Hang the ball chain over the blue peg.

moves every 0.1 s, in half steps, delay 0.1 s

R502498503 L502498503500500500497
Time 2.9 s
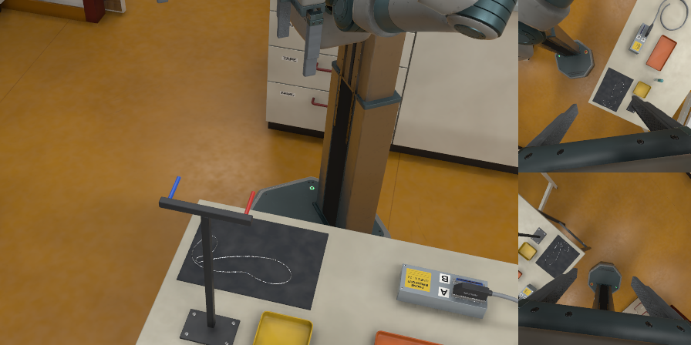C545 R446698593500600500466500594128e441647677 L523699530500600500534500406128e602655508

L505506504500494500500
L510518500500488500493
L516536499500476500500
L521552495500464500494
L524564493500456500500
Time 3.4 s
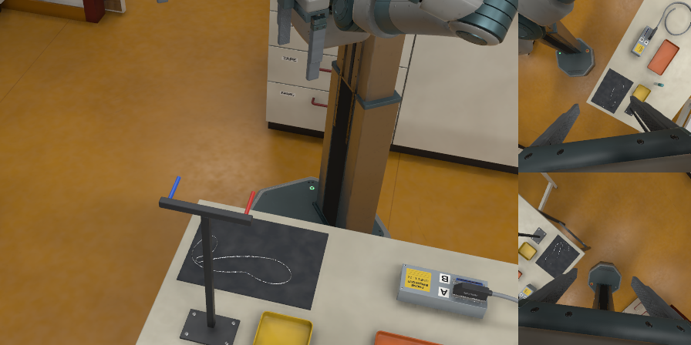C545 R446698593500600500466500594128e441647677 L525705529500600500546500411114e604660506

L522570493500454500494
L519572492500454500500
L513574491500454500494e514556481
L510574490500454500500e509552484
L506574491499452498495e506548484
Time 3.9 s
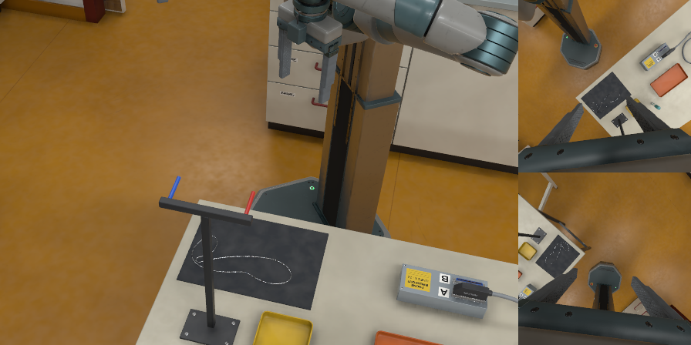C545 R446698593500600500466500594128e441647677 L529721526500600501574501433102e608673501

L503574491497452499500e504546485
L500574490497454499494e507538488
L497574488498454501500e505526494
L494572487500454500494
L489572488500452500500
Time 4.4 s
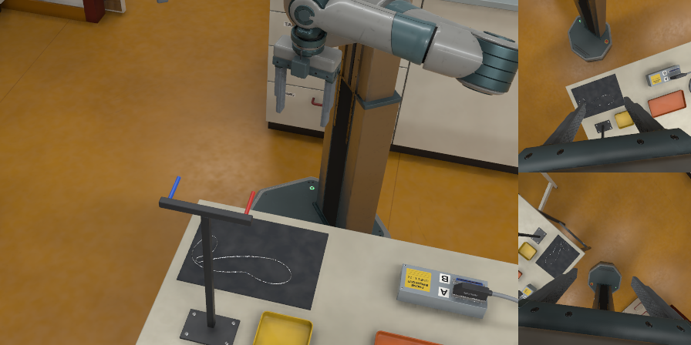C545 R446698593500600500466500594128e441647677 L528738523500600500593500463085e609680499

L488572489500452500494
L484572487498454501500
L481570486498454501495
L479570487498454501500
L479570487498452501494
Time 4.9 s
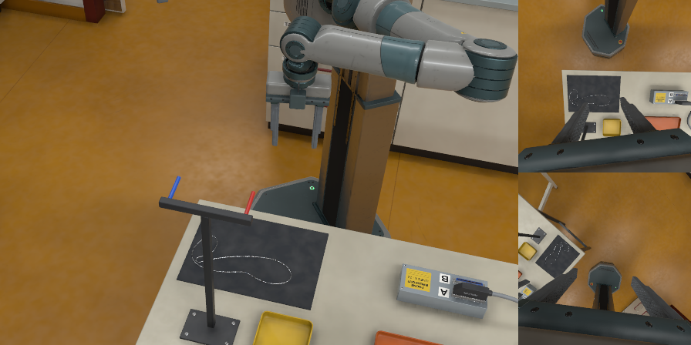C545 R446698593500600500466500594128e441647677 L524754520500600500600500499074e606684497

L477570487498452501500
L474568486498454501494
L472568488498454501500
L472566488498454501494
L469566487500452500500
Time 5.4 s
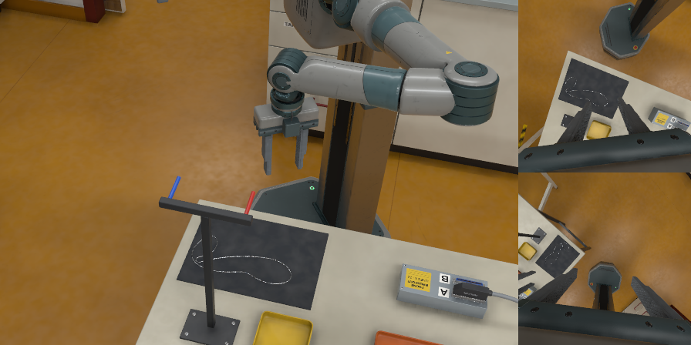C545 R446698593500600500466500594128e441647677 L518770516500600500594500534056e599695492

L468566488500452500495
L466566489498452501500
L465564488498454501494
L463564489498454501500
L463564489498454501494
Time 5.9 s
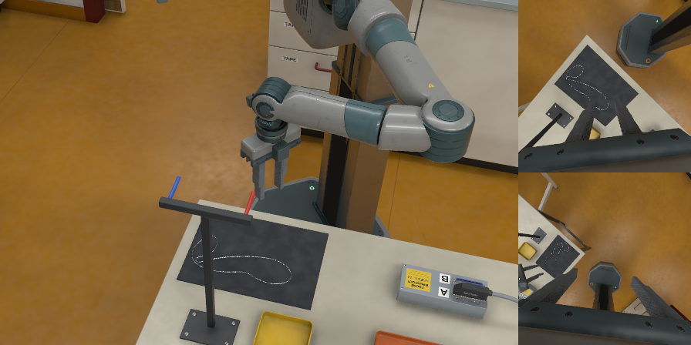C545 R446698593500600500466500594128e441647677 L511785513500600501576499565045e592715489

L463564489498454501500
L462564490498454501495
L461562488498452501500
L459562489498452501500
L459562489498452501500
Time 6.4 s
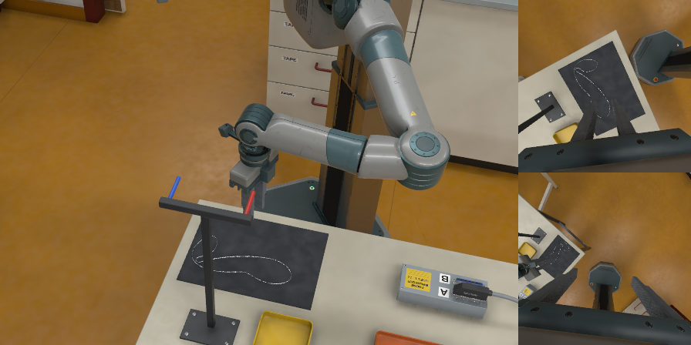C545 R446698593500600500466500594128e441647677 L502799510500600501548499588034e585734490

L458562492498454501500
L458560492498454501500
L458560492498454501500
L458562492498452501500
L457562493498452501500
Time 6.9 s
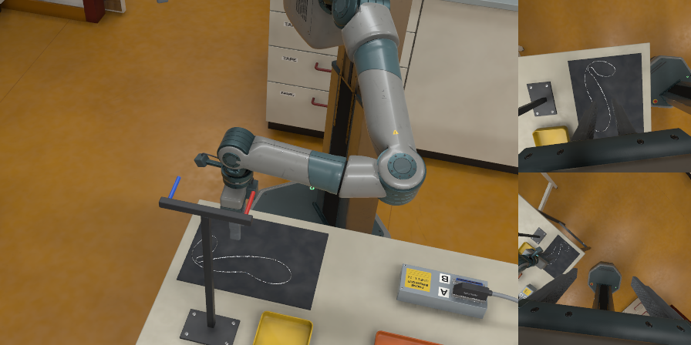C545 R446698593500600500466500594128e441646677 L492814508500600501514499599034e576749494

L459556497498456501500
L464548498498462501500
L473536499498470501500
L480526499498478501500
L488516501
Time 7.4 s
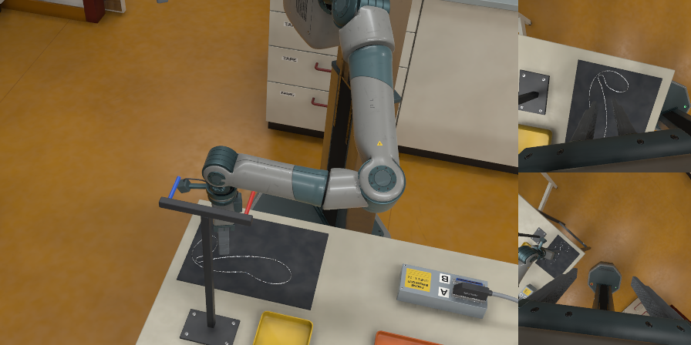C545 R446698593500600500466500594128e441646677 L485824507500600500486500599034e570759498

L496506501498494501500
hold
hold
L502498503500500500500
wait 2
L502496506
hold
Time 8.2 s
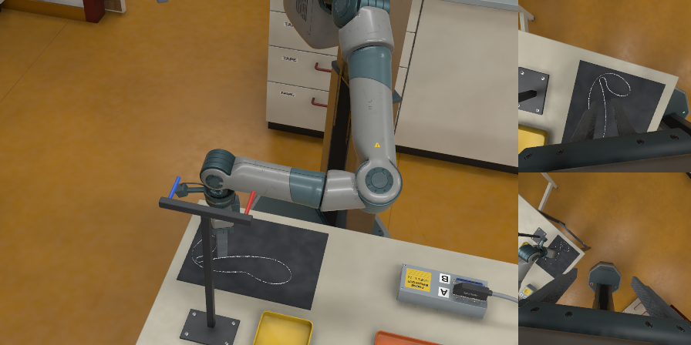C545 R446698593500600500466500594128e441646677 L484825506500600500483500599034e569760499

hold
hold
L501500502500500500493
L502514499
L501532497500500500492
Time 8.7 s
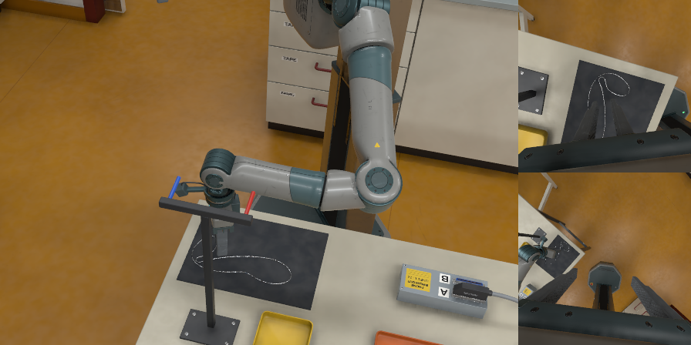C545 R446698593500600500466500594128e441646677 L484826507500600500483500599027e569760499

L501544497
L499544498
L500534500
L501522502
L501512502
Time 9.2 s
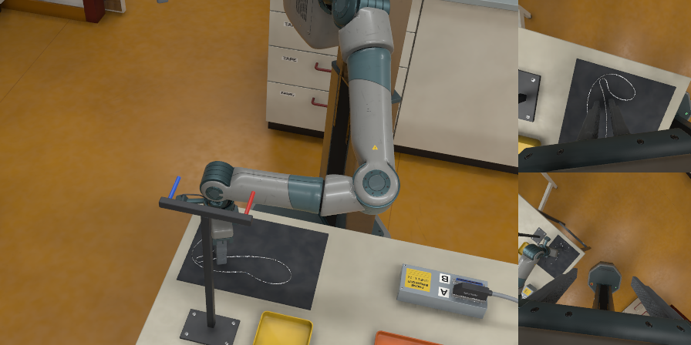C545 R446698593500600500466500594128e441646677 L484835506500600500483500599021e569763500

hold
hold
hold
hold
L501502502500500500479
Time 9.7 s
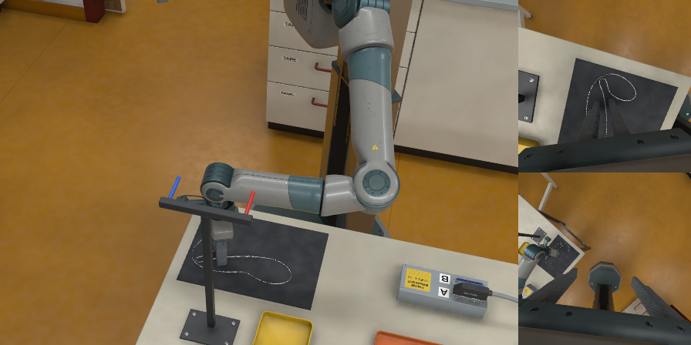C545 R446698593500600500466500594128e441647677 L484835506500600500483500599021e569764501

hold
hold
hold
L502498503
L502494503
